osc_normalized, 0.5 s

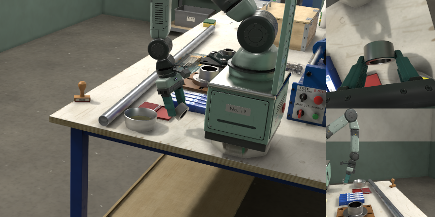R 235 -10 833, -32 -6 -95, 18 98 -12, 58. Camera -327 1616 1543, 33 -86 -38, -92 -38 7

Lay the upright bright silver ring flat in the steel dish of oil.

[0.228, 0.092, 0.133, -0.182, -0.504, -0.169, -0.01]
